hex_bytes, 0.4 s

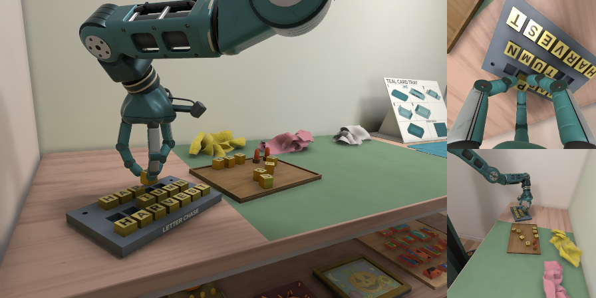R -131 186 505, 0 100 0, -57 0 -82, 21, tips 0 -17 152, 17 10 153, -17 10 153. Camera 248, 1 26 96, 100 -6 0

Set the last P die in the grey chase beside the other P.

80C800895800800800F58800800800800800800800800800
